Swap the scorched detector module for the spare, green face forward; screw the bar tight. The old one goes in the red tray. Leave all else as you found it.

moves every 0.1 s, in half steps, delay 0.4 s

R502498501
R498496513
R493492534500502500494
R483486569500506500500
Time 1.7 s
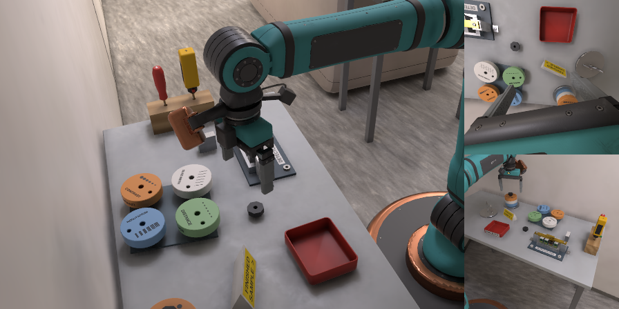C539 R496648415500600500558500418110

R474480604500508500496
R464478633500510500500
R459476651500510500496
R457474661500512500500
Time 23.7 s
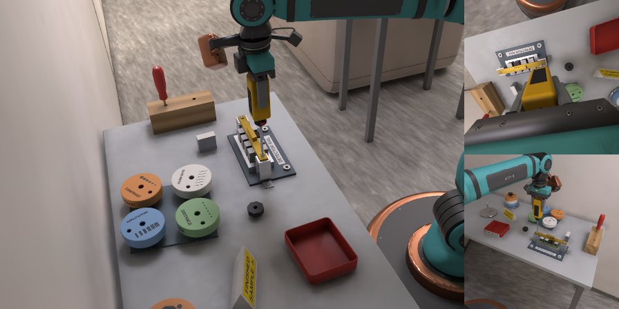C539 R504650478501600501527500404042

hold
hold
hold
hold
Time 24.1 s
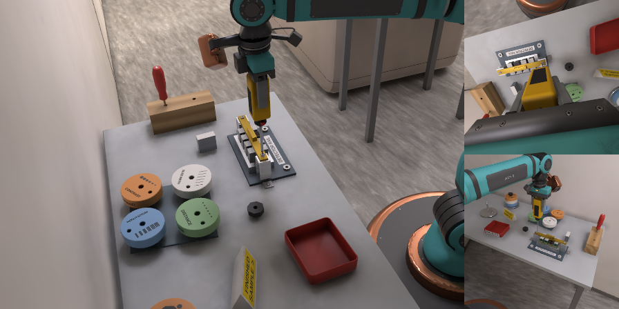C539 R504650478501600501527500404042

hold
hold
hold
hold
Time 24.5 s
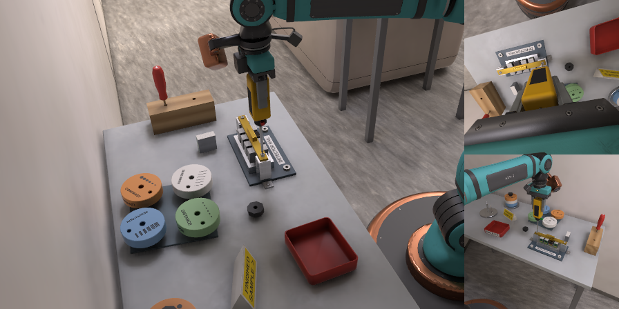C539 R504650478501600501527500404042

hold
hold
hold
hold
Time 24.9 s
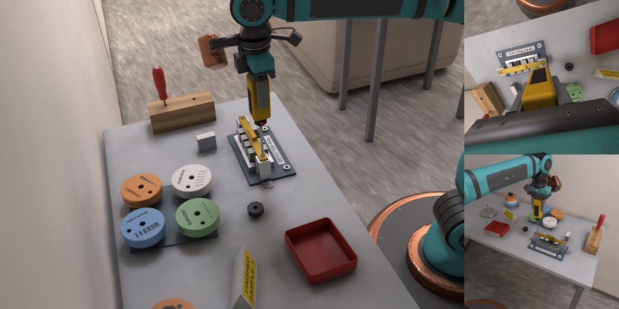C539 R504650478501600501527500404042

hold
hold
hold
hold
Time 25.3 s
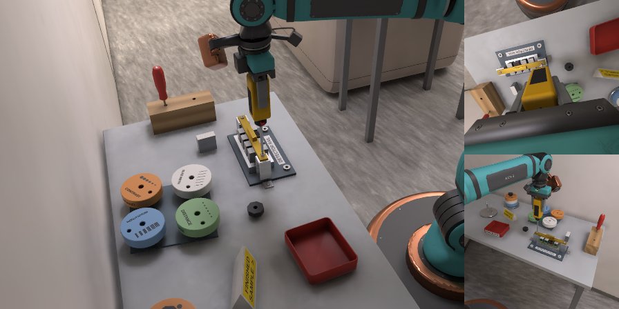C539 R504650478501600501527500404042

hold
hold
hold
hold
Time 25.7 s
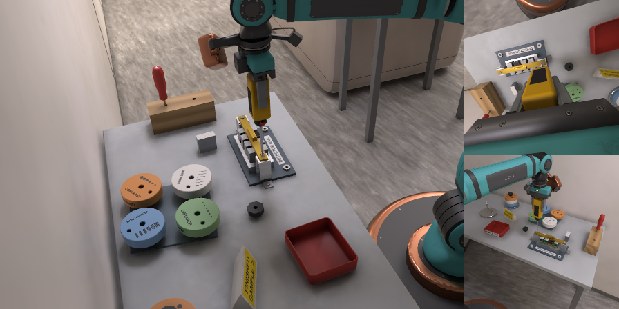C539 R504650478501600501527500404042

hold
hold
hold
hold
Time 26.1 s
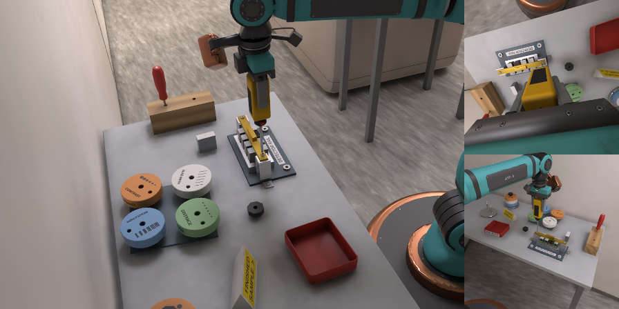C539 R504650478501600501527500404042

hold
hold
hold
R502502501
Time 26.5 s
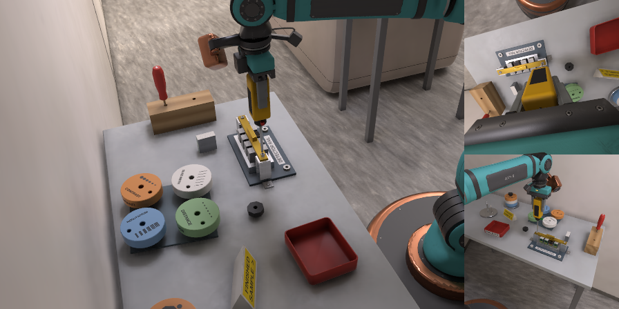C539 R504650478501600501527500404042

R502496501
R502494499
R504492495
hold
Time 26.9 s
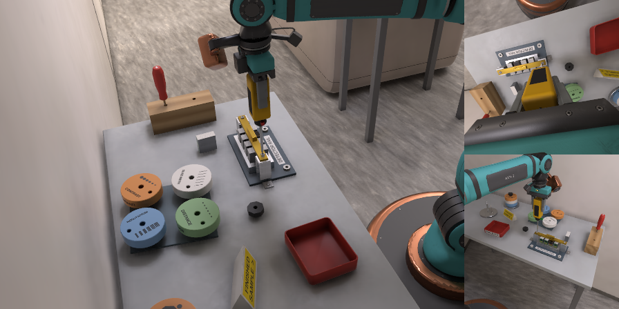C539 R504650478501600501527500404042

hold
hold
hold
hold
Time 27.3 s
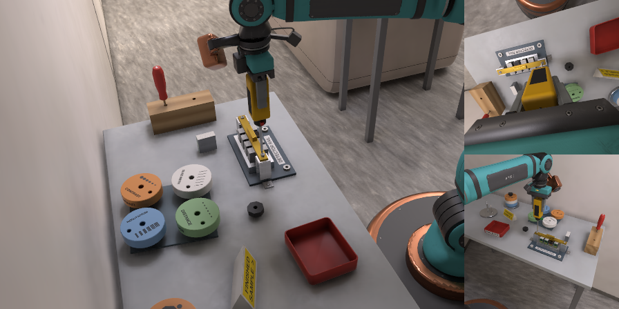C539 R504650478501600501527500404042

R504500499
R504506499499500502500
R504510499
R504514499
R502516499
hold
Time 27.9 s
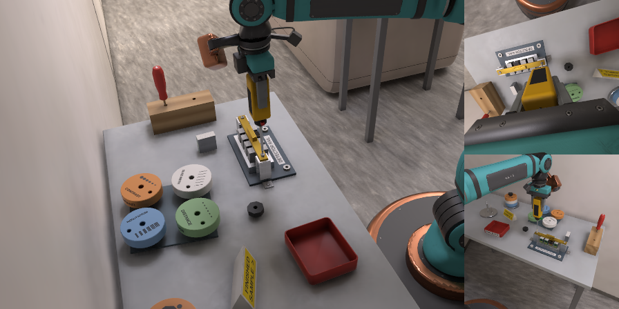C539 R504650478501600501527500404042

R500512500
R500510500
hold
hold
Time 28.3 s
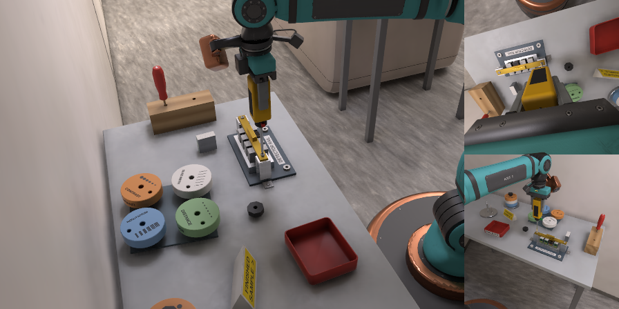C539 R505651478500600500527501404042

hold
hold
hold
hold
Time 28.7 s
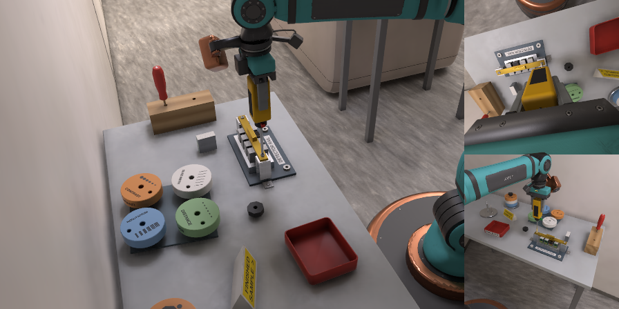C539 R505651478500600501527500404042

hold
hold
hold
hold
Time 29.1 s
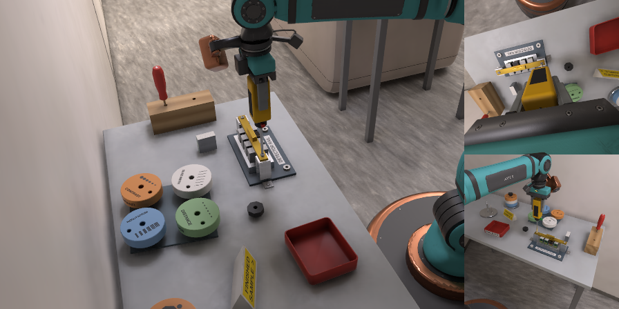C539 R505651478500600500527500404042

hold
hold
hold
hold
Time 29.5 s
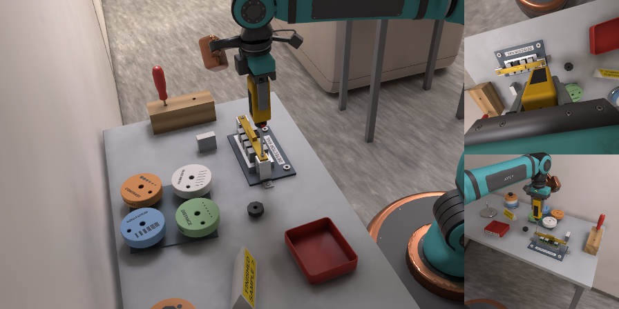C539 R505651478500600500527500404042

hold
hold
hold
hold
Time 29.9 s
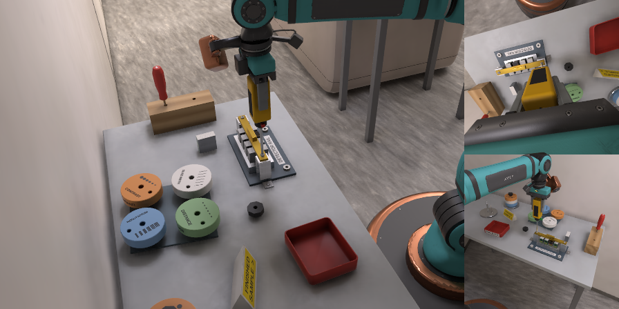C539 R505651478500600500527500404042

hold
hold
hold
hold
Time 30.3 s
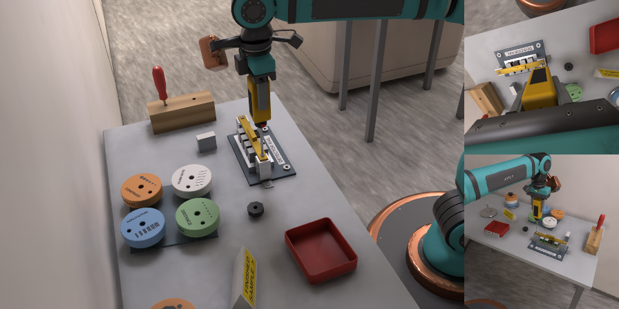C539 R505651478500600500527500404042

hold
hold
hold
hold
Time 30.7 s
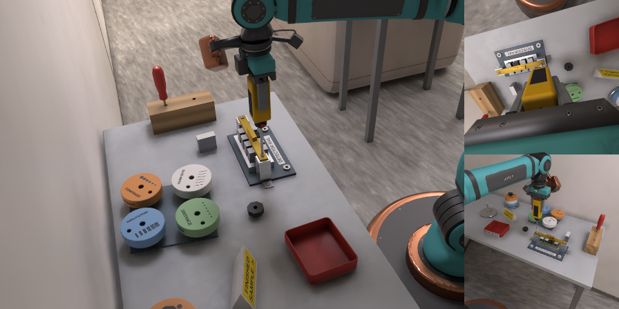C539 R505651478500600500527500404042

hold
hold
hold
hold
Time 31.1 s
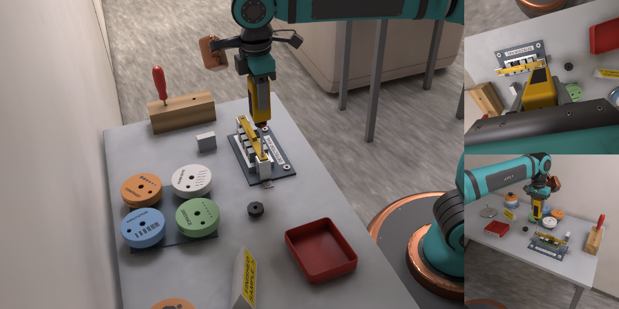C539 R505651478500600500527500404042

hold
hold
hold
hold
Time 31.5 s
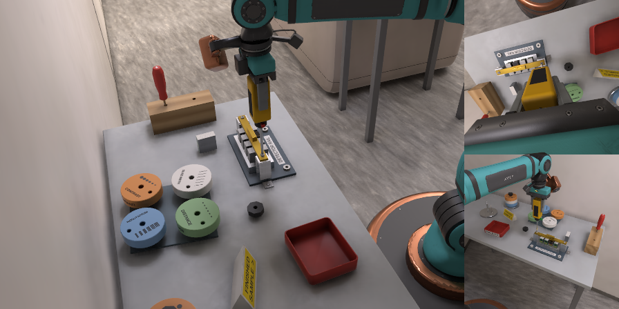C539 R505651478500600500527500404042

hold
hold
hold
hold
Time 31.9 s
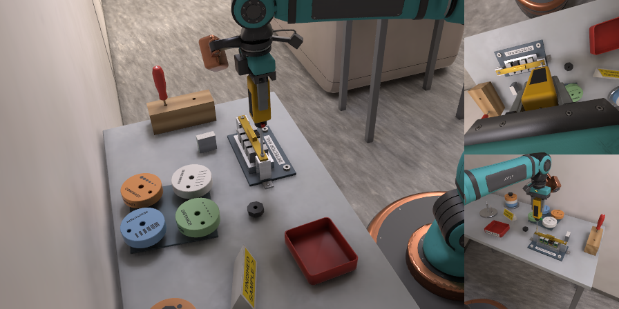C539 R505651478500600500527500404042

hold
hold
hold
hold
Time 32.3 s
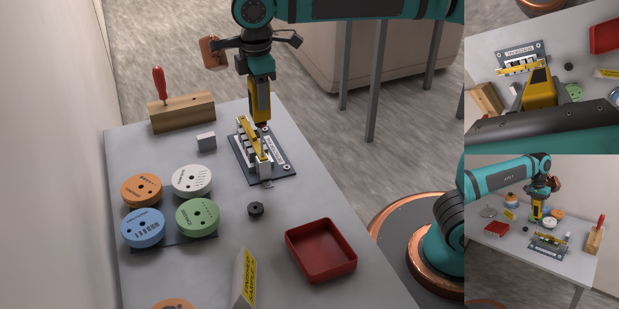C539 R505651478500600500527500404042

hold
hold
hold
hold
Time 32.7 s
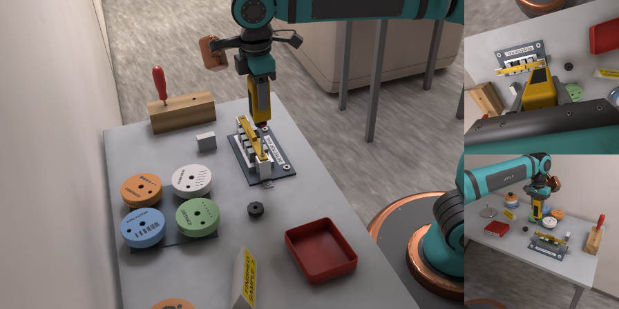C539 R505651478500600500527500404042

hold
hold
R502502501
R502494501
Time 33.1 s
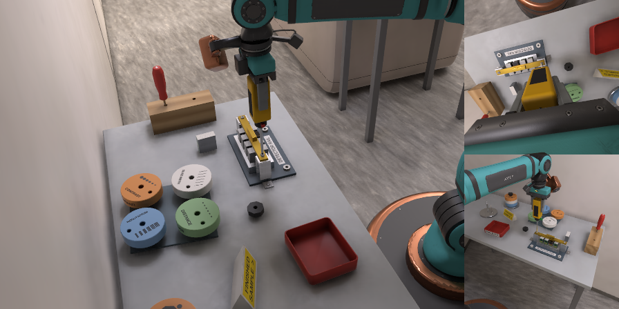C539 R505651478500600500527500404042

R502486501
R504474501
R503454503
R501438511
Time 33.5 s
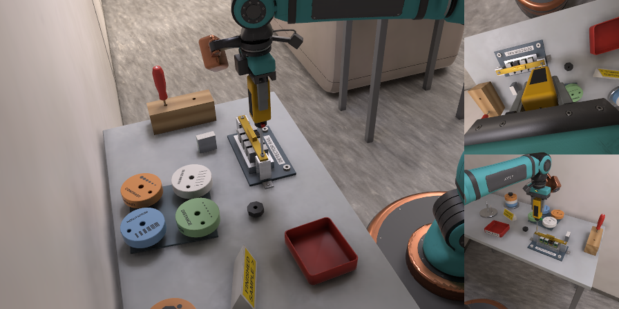C539 R505651478500600500527500404042

R491434537
R482442570
R473454607
R465470636
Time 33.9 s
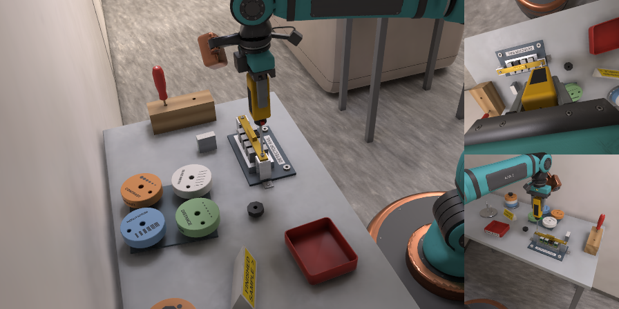C539 R505649478501600500527500404042

R462490651
R459510655
R466528640
R472538617
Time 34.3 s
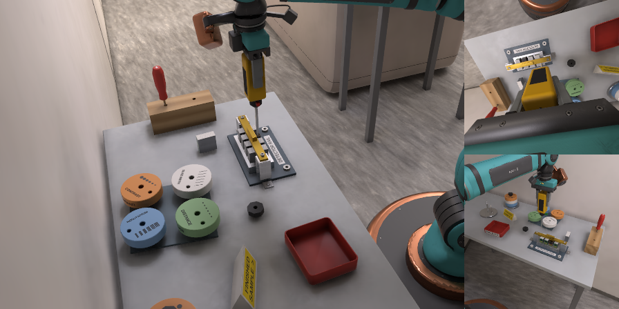C539 R502640486500600500527500404042

R481544580500498500500
R490542547
R498530522
hold
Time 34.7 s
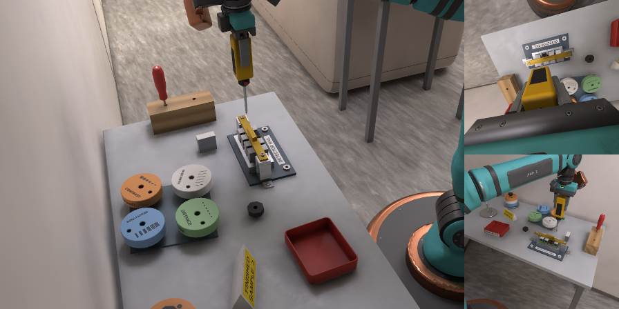C539 R495641512501600500527500404042

hold
hold
hold
hold
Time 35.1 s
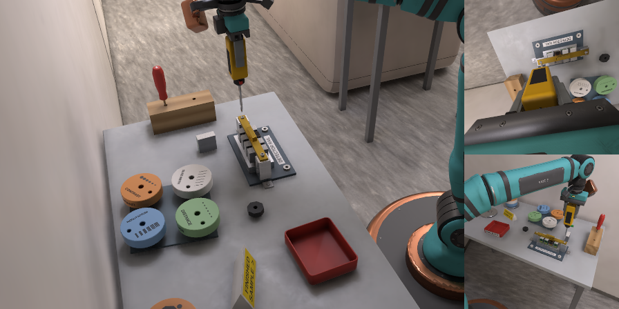C539 R493647520501600500528500404042

R502500499
R502504501502502501500
R502510501
R502512501
R502514499
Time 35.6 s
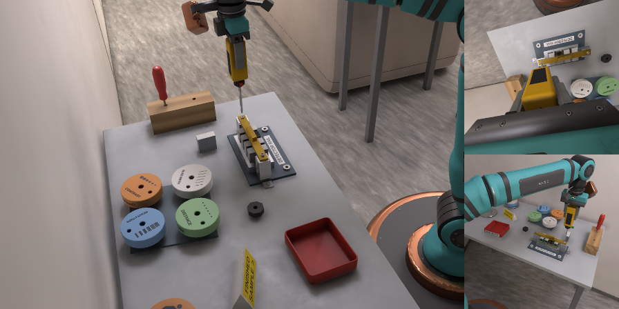C539 R493648520501600500528500404042

R504514499
R504514499
R504514499
R502514501
